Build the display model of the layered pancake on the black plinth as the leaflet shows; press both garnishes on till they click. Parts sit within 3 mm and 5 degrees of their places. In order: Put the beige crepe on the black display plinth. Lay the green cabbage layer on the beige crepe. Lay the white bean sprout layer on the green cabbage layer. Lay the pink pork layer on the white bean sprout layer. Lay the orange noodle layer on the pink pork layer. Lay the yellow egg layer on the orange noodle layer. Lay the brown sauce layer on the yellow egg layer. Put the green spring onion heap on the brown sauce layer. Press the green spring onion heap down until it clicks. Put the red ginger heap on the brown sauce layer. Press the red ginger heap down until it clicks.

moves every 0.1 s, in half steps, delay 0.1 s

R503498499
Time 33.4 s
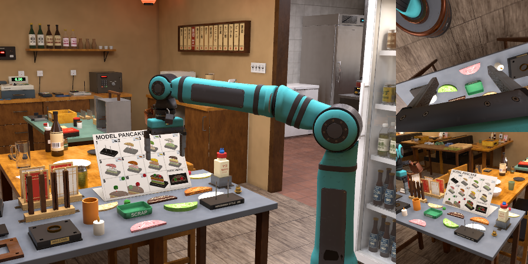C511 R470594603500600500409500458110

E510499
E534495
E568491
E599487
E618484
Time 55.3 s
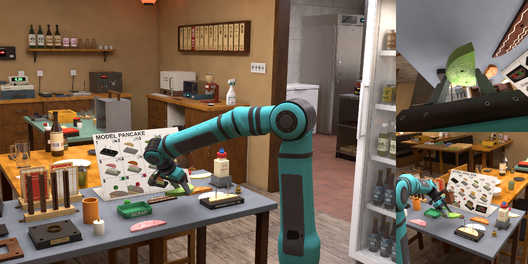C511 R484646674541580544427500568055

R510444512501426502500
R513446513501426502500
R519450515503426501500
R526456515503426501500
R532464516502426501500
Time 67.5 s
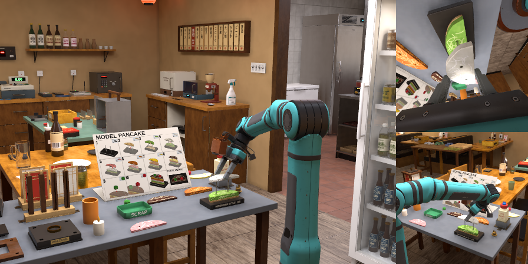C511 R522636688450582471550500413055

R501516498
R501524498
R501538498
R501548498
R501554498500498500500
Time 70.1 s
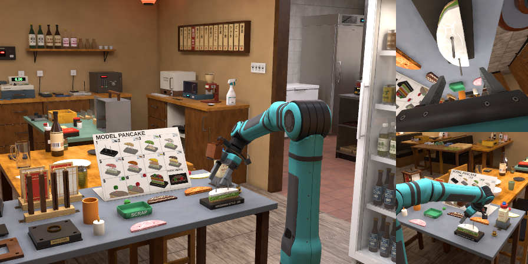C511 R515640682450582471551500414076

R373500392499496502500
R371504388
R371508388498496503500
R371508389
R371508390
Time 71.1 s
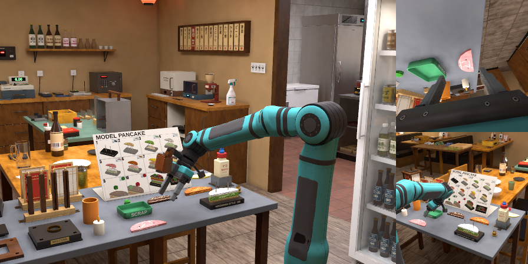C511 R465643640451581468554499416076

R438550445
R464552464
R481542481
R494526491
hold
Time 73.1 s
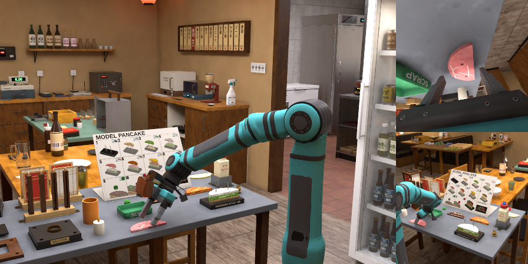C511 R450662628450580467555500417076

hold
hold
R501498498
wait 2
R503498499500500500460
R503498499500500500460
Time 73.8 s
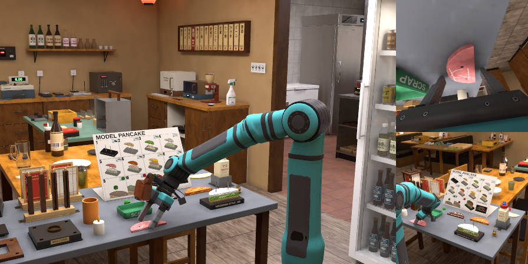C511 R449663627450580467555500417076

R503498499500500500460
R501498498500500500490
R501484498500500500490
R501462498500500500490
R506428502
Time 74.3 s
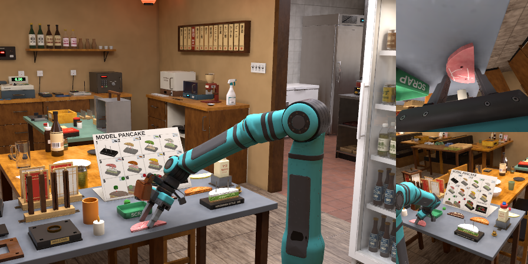C511 R449663627450580467555500417055

R510396507
R527374518500502500500
R544366534
R572378555500504500500
R597404575
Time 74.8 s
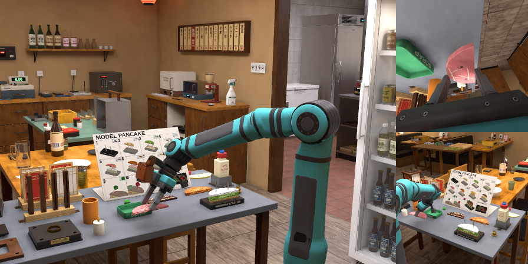C511 R451644630450580467555500416055

R616436590
R628460601500502500500
R633478604
R635484605500504500500
R635488604
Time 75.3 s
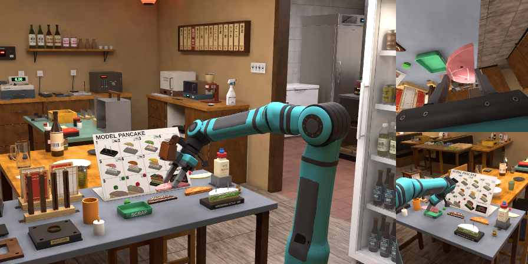C511 R473631647448579468553500415055

R636488606501504498500
R636490607
R636490607501502498500
R634494604501502498500
R629496600
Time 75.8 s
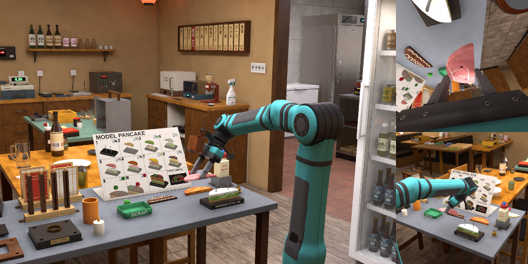C511 R499629668448579469551500414055

R616506590501502498500
R600520578
R575532558
R549542535
R527538518
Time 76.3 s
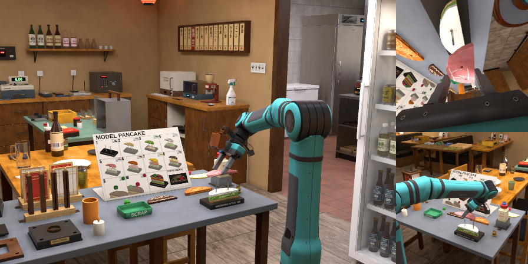C511 R521630686447579470550500414055

hold
hold
hold
R500500500
hold
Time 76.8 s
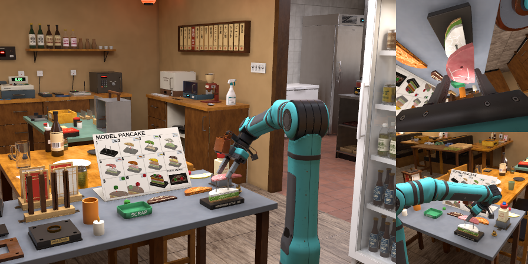C511 R524635688448580470550500414055

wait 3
R499498497
hold
hold
R492500498
R486504496501498503500
R486506496
R490508497
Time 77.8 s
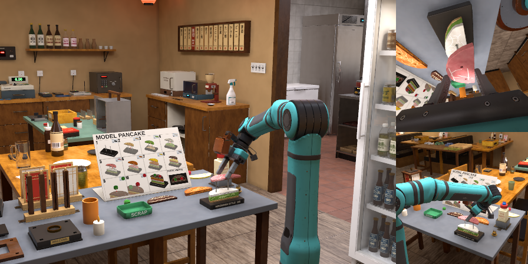C511 R523636688448580470551500414055

R495508497
R497512498
R499520497
R499530497
R499542497
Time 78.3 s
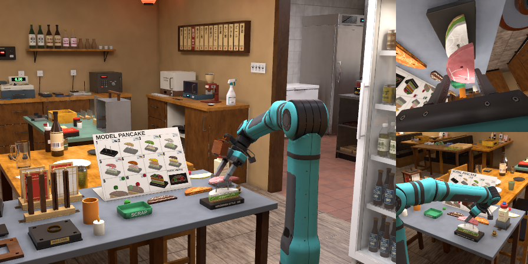C511 R522638688447579470551501414055

R499552497
R499550497
R499542497
R499526497
hold
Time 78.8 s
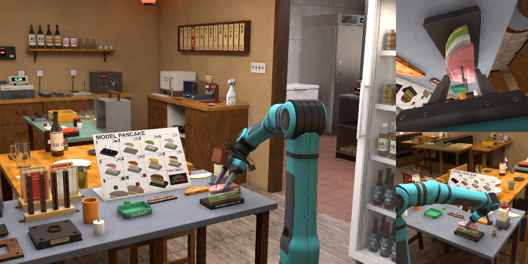C511 R522648688447579469551501414055

hold
hold
hold
R499500497500500500521
hold
hold
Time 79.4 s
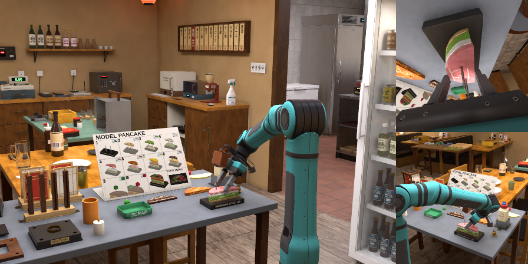C511 R522649688447579469551501414056

hold
R502486501500504500500
R506464506500510500500
R507446511500526500500
R503440515500544500500
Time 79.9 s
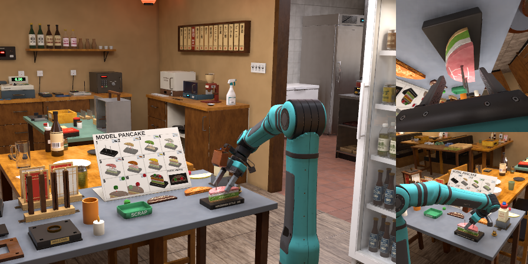C511 R522648688447579470550501413076

R494444520500558500500
R484454526500566500500
R476464532500570500500
R470474536502572500500
R466484537502572500500
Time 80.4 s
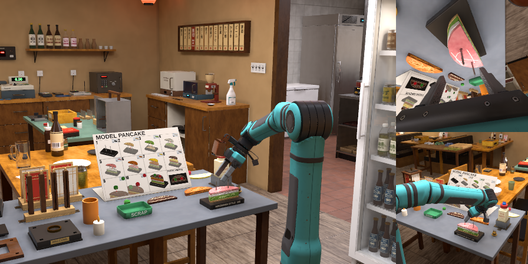C511 R521638693440579491515500401076

R464492536502572500500
R463498536502572502500
R465500535502572502500
R465502535502572501500
R466504535501572502500
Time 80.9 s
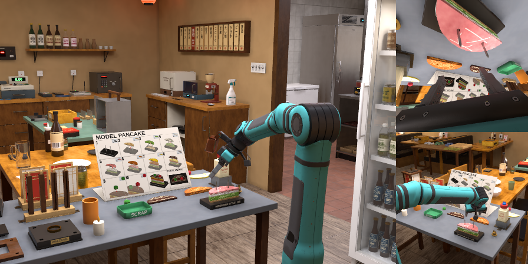C511 R514637700443580520467500406076

R467504533500572500500
R468504533502572499500
R469502533503570500500
R469502531503568500500
R470502530503566503500
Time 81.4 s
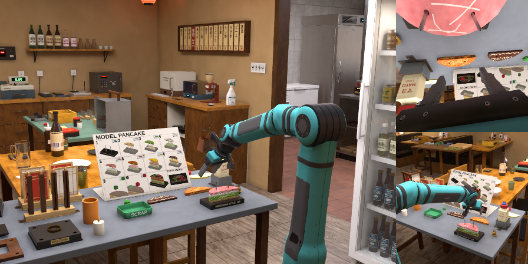C511 R508638707460580544426500433076

R471502528502566501500
R471502527502566501500
R473502527502568501500
R474502528504570501500
R473502527504572501500
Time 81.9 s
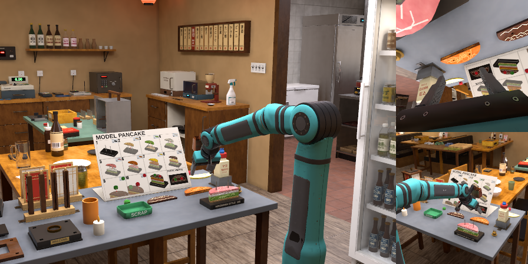C511 R502639713483580558404500471076

R472504527504572501500
R473504526502572498500
R474506524502572498500
R474512523502572500500
R475516519502572500500
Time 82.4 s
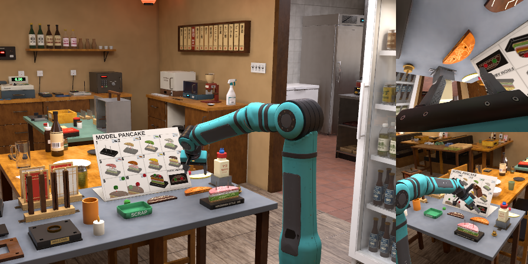C511 R496641718512579560402500520076

R479524515502572499500
R483530511502572499500
R488536507500572500500
R492540503500570500500
R497544500499560498500
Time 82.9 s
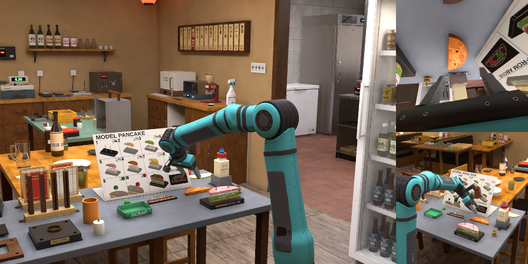C511 R492646722539579548423500564076

R500544497500548497500
R503532497501530498500
hold
R504504498500506500500
hold
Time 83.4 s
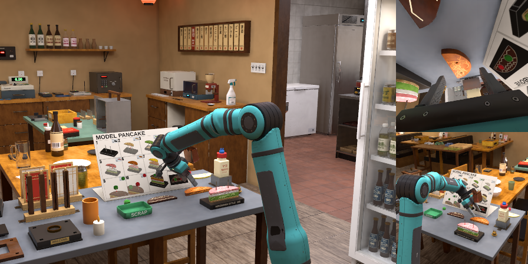C511 R491654722552578534446500584076

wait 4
R503496499
hold
hold
hold
R515512507
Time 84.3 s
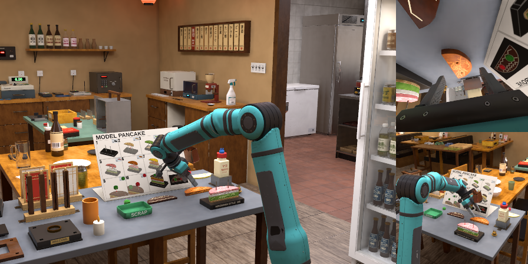C511 R491654722553578533447500585076

R526528514
R535540520
R537544521
R530538516
R524530511
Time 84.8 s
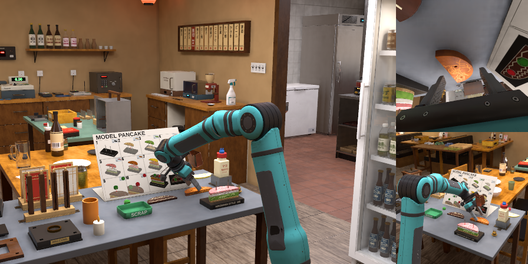C511 R496660725553578533447500585076

R516518508
hold
hold
hold
hold
R501498498502498501460
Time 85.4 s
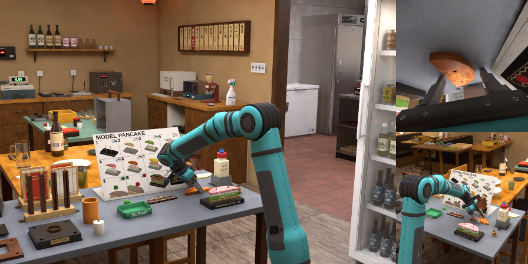C511 R499663726553578533447500585076

R501498498502498501460
R501496498500500500460
R501496498500500500490
R501484498500500500490
R501464498500500500490
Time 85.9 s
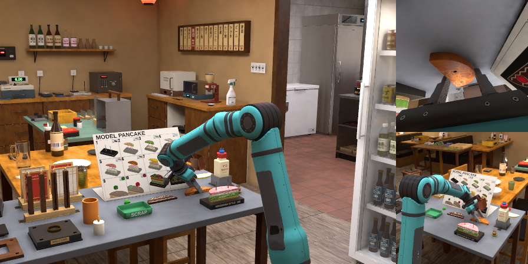C511 R499663726552578533446500584055

R504430498
R505398496500502500500
R510374488
R517362473
R530372453500502500500
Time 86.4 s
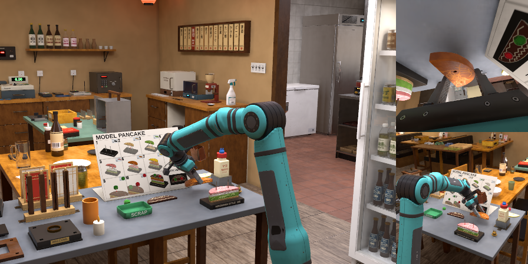C511 R499650725553578533447500585055

R546396427500504500500
R563428403
R575452382500504500500
R584468371
R583476370500504500500
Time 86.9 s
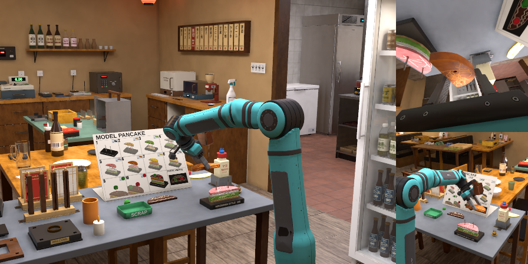C511 R508631711553578532448500585055

R576490382
R562510400
R545528427
R529540454
R516536477
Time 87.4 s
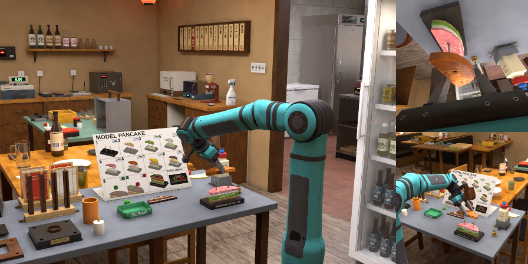C511 R522630689554578532449500586055

R506524490500502500500
hold
hold
hold
hold
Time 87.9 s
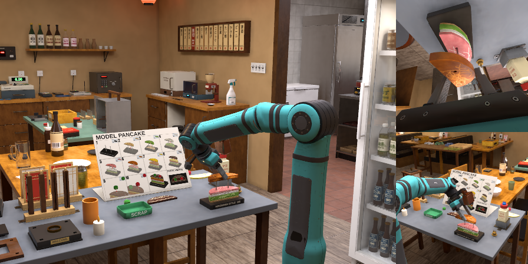C511 R523635687554578531450500587055

R506498506498500499500
R510500515496500500500
R511502518
R509504517
R506504510
R504506505
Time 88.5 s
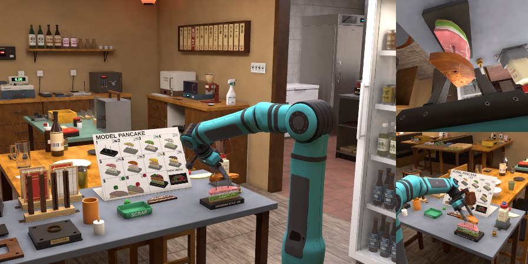C511 R525636689554579530450502587055

R502508501
R503510499
R501516498
R501524498
R501534498
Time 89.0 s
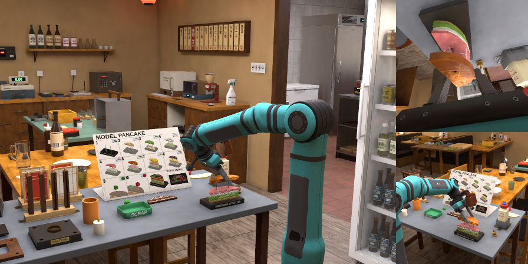C511 R525639690554579530450501587055

R501542498
R501540498
R501534498
R501522498
hold
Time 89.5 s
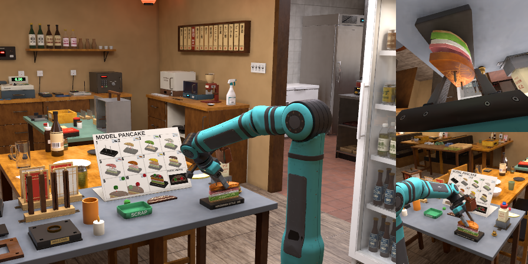C511 R525646690554579530450502587055

hold
hold
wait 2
R503498499500500500521
hold
hold
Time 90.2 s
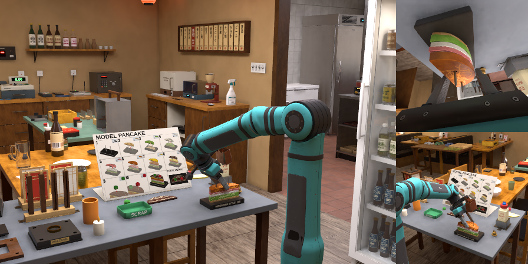C511 R525647690554579530450501587069

R501498498
R496486500
R486468504500496500500
R471454523500484500500
R453454549500464500500
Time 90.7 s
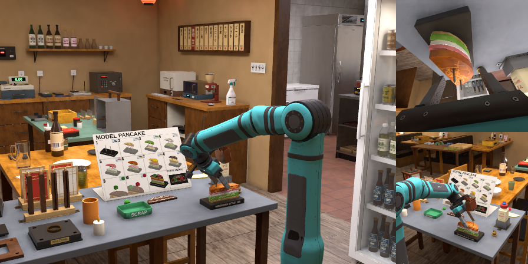C511 R524645690554579530449502586076

R444464573502448501500
R439472587503434499500
R442476592503428500500
R446474595503426500500
R451474596503424500500
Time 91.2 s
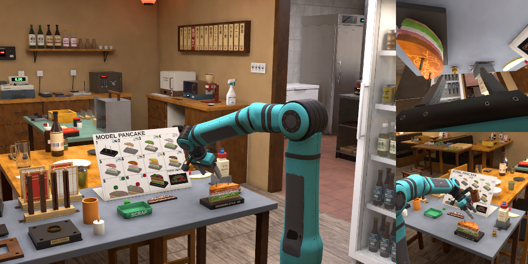C511 R513639705539578548421502562076

R456472597503424500500
R461468598504424503500
R470464598503424503500
R478462597503424503500
R485458595502424502500
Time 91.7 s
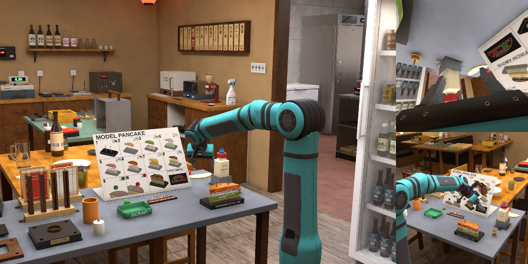C511 R505634724510579561401501515076

R493458593504426502500
R500456590504428502500
R505458585504430502500
R507460583504432503500
R510466583503432503500
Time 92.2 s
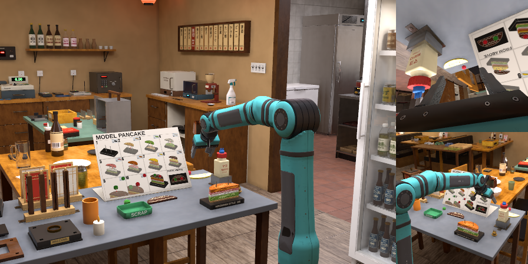C511 R503626742479578559406501466076

R512468585503430503500
R515476587503426504500
R514482588504424505500
R517492588505424504500
R515504585504424504500
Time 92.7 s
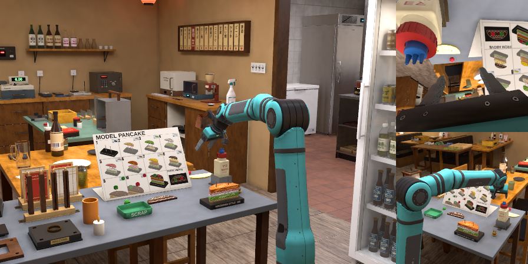C511 R506622759453577542433500426076

R515516584503424503500
R511532579502424503500
R511544573501424502500
R511556565501426502500
R508564558499426502500
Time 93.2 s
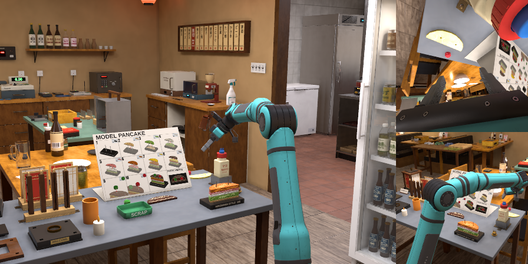C511 R508627775437576514478500402076

R508574547498426502500
R505582538498426502500
R505590526500428502500
R506590519500436502500
R504582509500452502500
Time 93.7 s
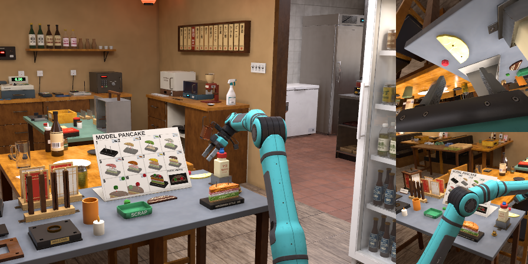C511 R510643784437576482528500404076

R503566503499468502500
R500540500
R501520498500492500500
hold
R499500497
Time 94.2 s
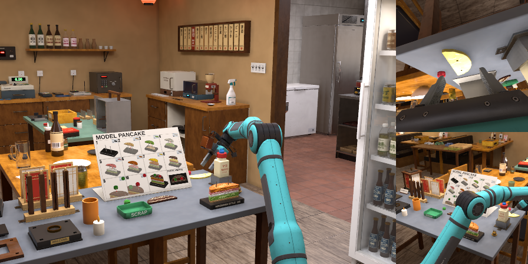C511 R510654786441575470545500411076

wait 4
R496498498
hold
R497496496
R497496496
hold
hold
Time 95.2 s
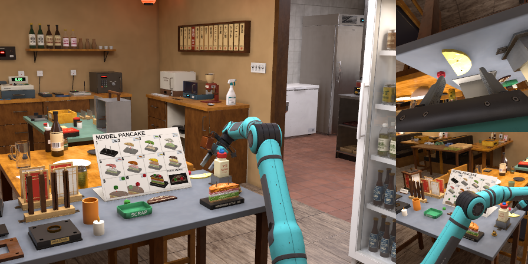C511 R510654785441575470545500411076

hold
R488512492
R476526486501502498500
R467540481
R464542478
R470536480
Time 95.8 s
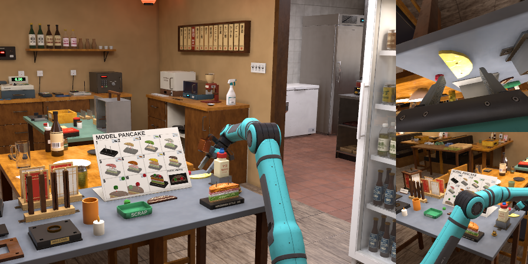C511 R506658784441575471544500410076

R477528484
R485516490500500500500
hold
hold
hold
